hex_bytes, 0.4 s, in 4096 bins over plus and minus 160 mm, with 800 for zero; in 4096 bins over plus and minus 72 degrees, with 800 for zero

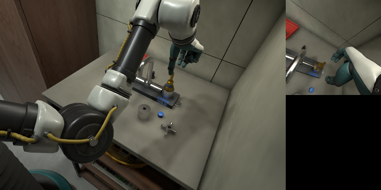R 149 320 470, 1 100 -1, 63 0 77, 53, tips 15 13 124, 24 81 126, 6 81 126, -10 40 66, -22 39 59. Base. Camera 500, 8 70 71, 99 -11 0

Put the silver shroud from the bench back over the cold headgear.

7F04EAA7680180657F718800800800800800800800800800800800800800800800800800800
